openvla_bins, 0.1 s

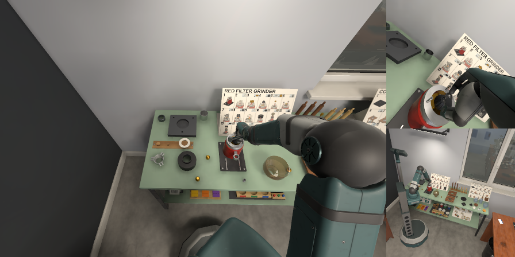R 227 46 828, -3 56 83, 12 -82 56, 6, tips 18 31 107, 18 60 109, 7 44 64. Base. Head 49 54. Camera 861, 0 -58 -81

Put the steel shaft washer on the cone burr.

128 130 130 128 128 128 0 128 128 128 128 128 128 128 128 128 128 128 128 128 128
